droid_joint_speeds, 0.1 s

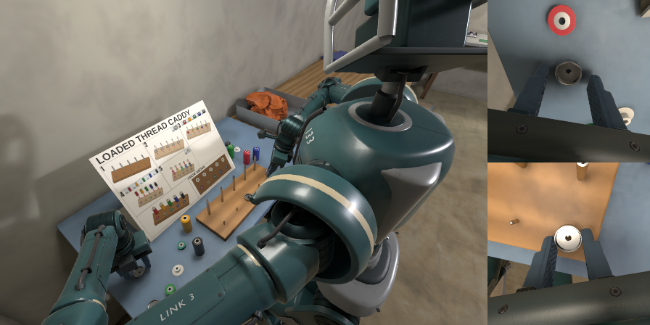R joints 67 52 -94 143 51 -83 69, 296 -137 56, 23 11 -97, 41 -91 -1, 29. L joints 78 74 -98 105 81 -72 12, 401 381 27, 0 0 -100, -36 -93 0, 45. Torso joints 401. Base. Camera 13 424 656, 44 -60 -67, -81 -59 0

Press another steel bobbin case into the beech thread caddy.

[-0.15, -0.01, -0.10, -0.10, -0.22, 0.10, -0.02, 0.85, -0.04, -0.01, -0.01, 0.00, -0.03, 0.04, 0.02, 0.59, 0.000, 0.000, 0.000, 0.00]
